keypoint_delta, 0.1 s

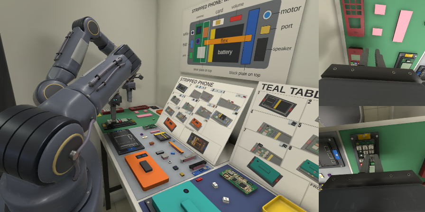R -240 302 824, 0 100 0, -49 0 87, 12. L -189 257 1025, 0 100 0, 49 0 -87, 18. Base. Camera 348, 1 28 96, 100 -3 0

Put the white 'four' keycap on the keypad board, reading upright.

R499504500498500505503500497 L500500500 B500500500
